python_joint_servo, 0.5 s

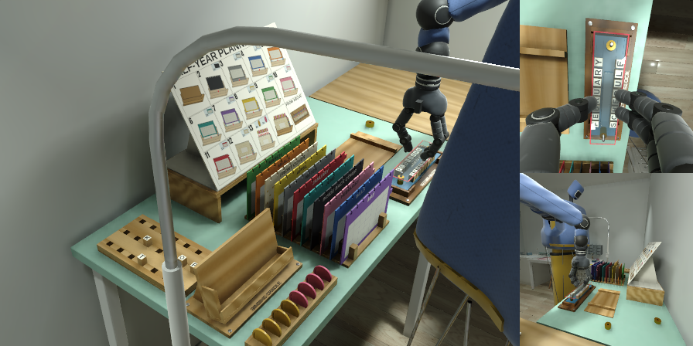R joints 97 53 -121 123 -67 -8 -45, 576 -309 87, -3 0 -100, -93 -37 3, 27, tips 0 -26 176, 15 23 178, -15 25 178. Torso joints 813. Base. Camera -278 716 856, 71 -44 -56, -53 -85 0
arm.servo_j([1.696, 0.921, -2.117, 2.142, -1.166, -0.147, -0.785])
arm.gripper.move(0.027)
arm.move_thumb(0.000, -0.026, 0.176)
arm.move_index(0.015, 0.023, 0.178)
arm.move_middle(-0.015, 0.025, 0.178)
torso.move(0.813)
base.move(0.000, 0.000, 0.000)

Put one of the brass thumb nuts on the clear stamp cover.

arm.servo_j([1.736, 0.880, -2.123, 1.955, -1.155, -0.046, -1.093])
arm.gripper.move(0.036)
arm.move_thumb(0.000, -0.031, 0.177)
arm.move_index(0.015, 0.028, 0.178)
arm.move_middle(-0.015, 0.028, 0.178)
